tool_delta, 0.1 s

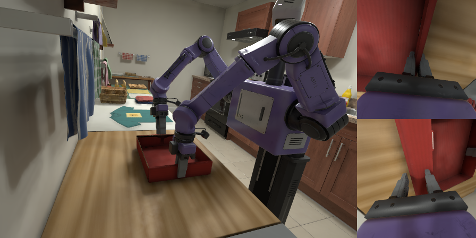R -48 322 807, 13 93 -34, 33 -37 -87, 44. L 45 368 562, 0 100 -1, 35 -1 -94, 13. Base. Camera 393, 3 30 95, 99 -11 0

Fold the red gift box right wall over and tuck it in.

R500507506504500500501 L500499501500500500493 B500500500
